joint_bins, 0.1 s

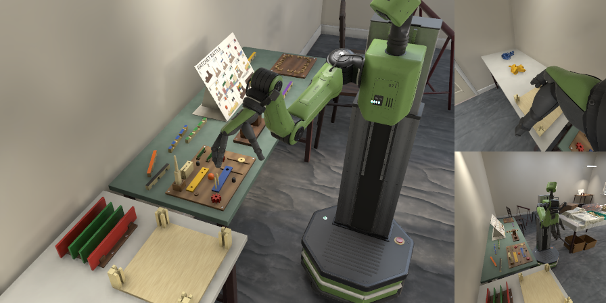R joints 70 14 84 -108 52, 694 -278 406, 41 32 -86, 61 -79 0, 96, tips 15 -12 123, 21 106 124, 4 106 125, -13 107 122. Torso joints 636. Base. Camera 1502 128 1131, -70 -38 -61, -45 89 -5

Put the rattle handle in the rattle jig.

128 128 127 129 128 255 128 128 128 128 128 128 128 128 128 128 128 128 128 128 128 121
